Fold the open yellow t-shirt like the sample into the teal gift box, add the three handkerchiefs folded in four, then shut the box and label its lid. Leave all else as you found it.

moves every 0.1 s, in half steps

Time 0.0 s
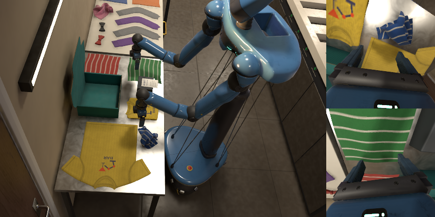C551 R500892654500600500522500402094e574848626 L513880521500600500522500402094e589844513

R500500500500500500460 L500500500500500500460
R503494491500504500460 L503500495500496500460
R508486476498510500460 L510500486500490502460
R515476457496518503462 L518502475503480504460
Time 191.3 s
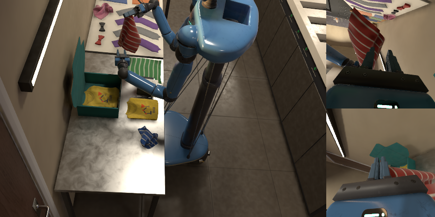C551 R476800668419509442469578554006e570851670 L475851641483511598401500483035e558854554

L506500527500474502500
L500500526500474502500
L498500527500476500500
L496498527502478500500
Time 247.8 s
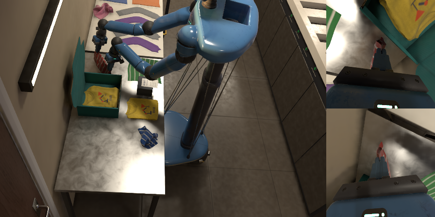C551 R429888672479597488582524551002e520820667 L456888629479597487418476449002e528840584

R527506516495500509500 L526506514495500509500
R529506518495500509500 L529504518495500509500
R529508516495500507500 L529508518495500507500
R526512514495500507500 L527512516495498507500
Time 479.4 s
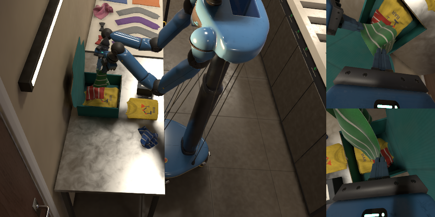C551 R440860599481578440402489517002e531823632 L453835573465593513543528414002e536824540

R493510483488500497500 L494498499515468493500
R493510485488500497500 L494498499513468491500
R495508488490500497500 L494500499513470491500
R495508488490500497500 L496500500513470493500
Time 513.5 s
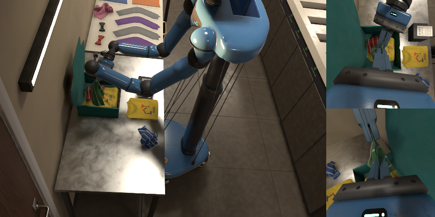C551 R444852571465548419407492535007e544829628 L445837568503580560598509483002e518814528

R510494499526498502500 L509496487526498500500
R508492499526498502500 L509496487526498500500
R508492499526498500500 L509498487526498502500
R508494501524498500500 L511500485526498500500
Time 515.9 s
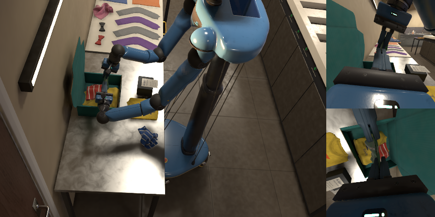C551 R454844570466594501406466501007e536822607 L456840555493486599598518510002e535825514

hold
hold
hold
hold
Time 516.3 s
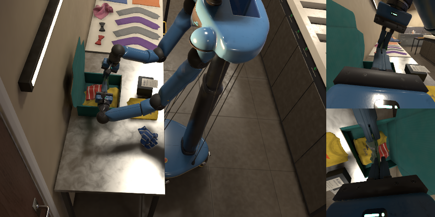C551 R454844570466594501406466501007e536822607 L456840555493486599598518510002e535825514

hold
hold
hold
hold
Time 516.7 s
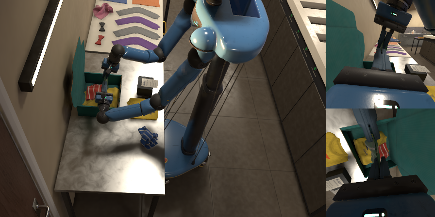C551 R454844570466594501406466501007e536822607 L456840555493486599598518510002e535825514

hold
hold
hold
hold
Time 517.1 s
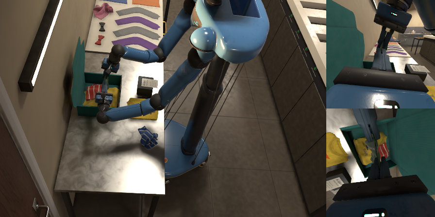C551 R454844570466594501406466501007e536822607 L456840555493486599598518510002e535825514

hold
hold
L500500500502500500518
hold
hold
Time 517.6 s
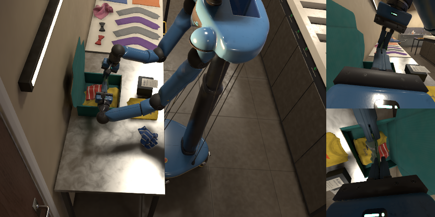C551 R454844570466594500406466501007e536822607 L456840555493486599598518510002e535825514

hold
hold
hold
hold
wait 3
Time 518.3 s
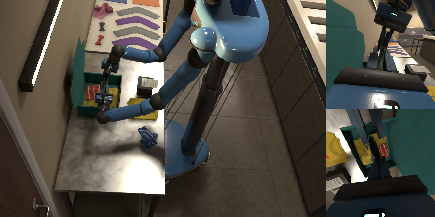C551 R454844570466594500406466501007e536822607 L456840555493486599598518510020e535825514

L501500488
L502502474498500500500
L504506460496498498500
L504508454492494495500
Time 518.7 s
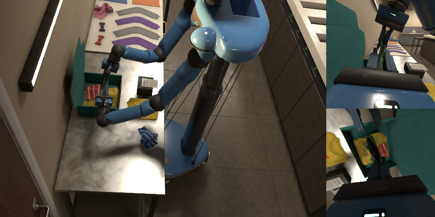C551 R454844570466594500406466501007e536822607 L456841549491488599598517511020e535824512

L506506454487486491500
L508506457481480486500
L512508459477478484500
L516508461478478482500
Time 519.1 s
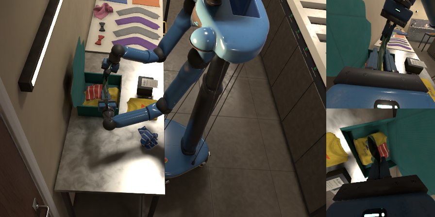C551 R454844570466594500406466501007e536822607 L458843539476504597597509523020e544828511

L519506464478476482500
L523506466477476484500
L527508468477478484500
L531506473477478484500
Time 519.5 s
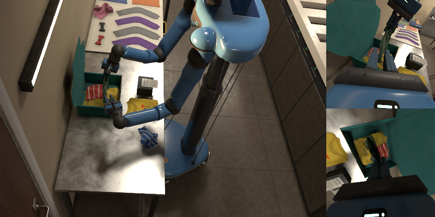C551 R454844570466594500406466501007e536822607 L464844532461525589592502539020e557832514

L528504480481482486500
L521504488487488491500
L511502495494494495500
hold
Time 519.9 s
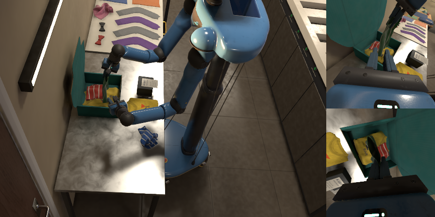C551 R454844570466594500406466501007e536822607 L468845529456534583588500547020e564834517

hold
hold
hold
hold
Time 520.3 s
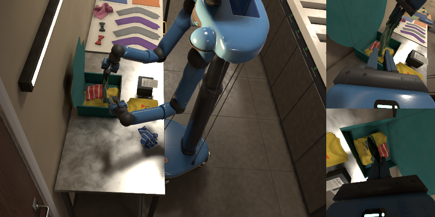C551 R454844570466594501406466501007e536822607 L468845529456534583589500547020e564834517

hold
hold
hold
R511500495
R521502490
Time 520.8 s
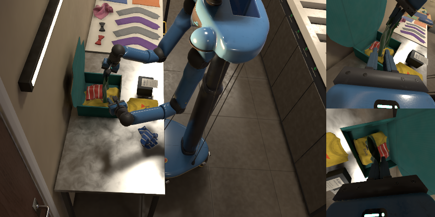C551 R455844570466594500406466501007e537823607 L467845530456534583589500546020e564834517

R527508486
R527514486
R517520489
R502524496
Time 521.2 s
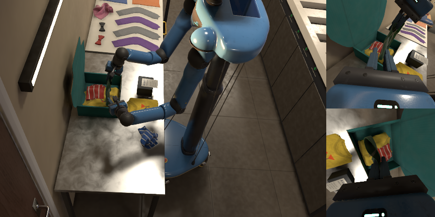C551 R460847567466594500406466501007e540824607 L468845529456534583589500546020e564834517

R492528499500500498500
R484528501498500496500
R476522500
R470516501500500498500
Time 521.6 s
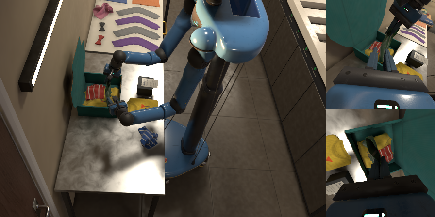C551 R457853567468595500405468501007e539824608 L468845530456534583589500546020e564834517

R468514501500500498500
R470514501
R470514501
R470516499
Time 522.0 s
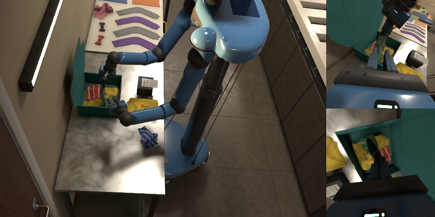C551 R450856567469595500405469501007e534821606 L468845529456534583589500546020e564834517

R470518499
R470516501
R472518501
R472518499500500502500
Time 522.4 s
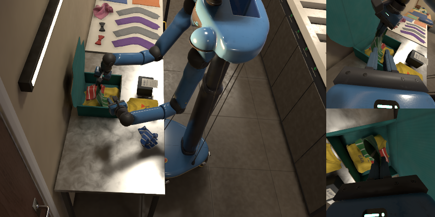C551 R443860567469595500405469501007e530818605 L468845529456534583589500546020e564834517

R472520499
R472518501500500504500
R474520502
R474522500500500504500
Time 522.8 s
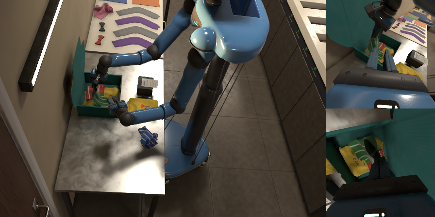C551 R437865567468595500405468501007e526816605 L468845529456534583589500546020e564834517

R474522500499500506500
R476524502499500506500
R476524502499500506500
R476524500501500506500
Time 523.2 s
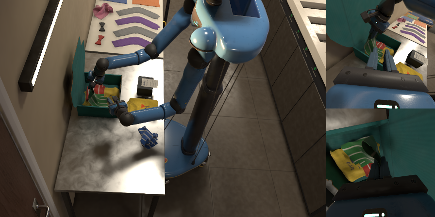C551 R431871567464593500407464501007e523813604 L468845529456534583589500546020e564834517

R480526500501500506500
R482528500499500506500
R484530501499500508500
R488530501499498508500
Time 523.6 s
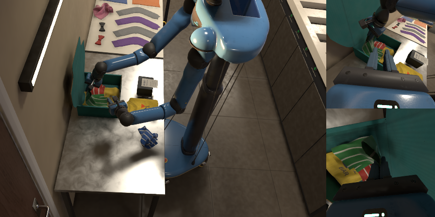C551 R426877567459591501409459501007e521811603 L468845529456534583589500546020e564834517

R492524499499498506500
R494516499500500504500
hold
R500502500500500502500
